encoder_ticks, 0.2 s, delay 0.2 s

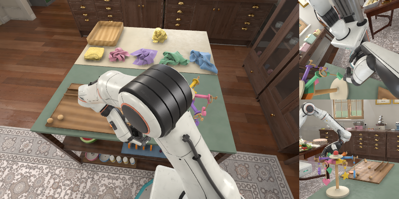R joints -63 34 99 -56 125 -148, 310 249 985, 44 -75 -49, -89 -32 -32, 10, tips 24 44 154, 25 89 156, 9 62 105, -14 57 94, -30 56 85. Torso joints 523. Base. Camera 13 177 1587, 60 15 -79, 25 -97 0
1335,2432,3174,1412,3473,367,10,24,44,154,25,89,156,9,62,105,-14,57,94,-30,56,85,523,0,0,2048

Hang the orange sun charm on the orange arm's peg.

1448,2321,3217,1718,3171,678,11,24,44,154,25,89,156,9,62,106,-14,57,94,-30,56,84,523,0,0,2048
